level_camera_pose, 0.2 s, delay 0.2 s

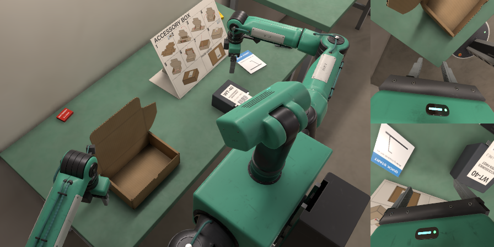R 204 1050 1131, 0 100 0, -9 0 -100, 110. L -274 964 433, 0 100 1, 98 0 -18, 51. Base. Camera 2017, 0 80 60, 100 0 0
R551763533500600500491500400110 L431741358500600501598500482051 B500500500

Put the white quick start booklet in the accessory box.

R570769554499600500439500420110
